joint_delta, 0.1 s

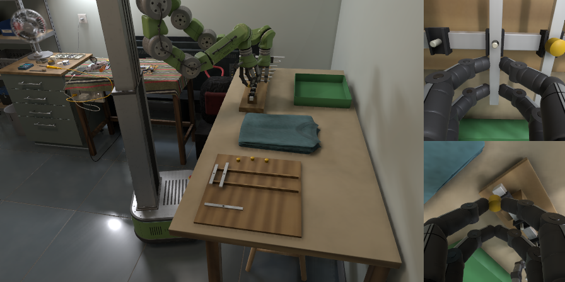R joints -26 -3 39 78 123 135 24, 501 -29 163, 18 -5 -98, -62 77 -15, 10, tips 18 -12 146, 18 14 146, -18 5 145, -18 -6 145. L joints -6 31 4 65 135 127 36, 593 147 102, -3 1 -100, 26 96 0, 7, tips 18 11 146, 18 -11 146, -18 -11 146, -18 12 146. Torso joints 811. Base. Camera 248 -1570 827, 2 84 -54, 100 -5 -4

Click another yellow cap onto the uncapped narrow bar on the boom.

R500500500500500500500490t500511495i500484493m500486493r500514493 L501499501501498502498493t500494497i500509497m500507497r500492497 B500500500
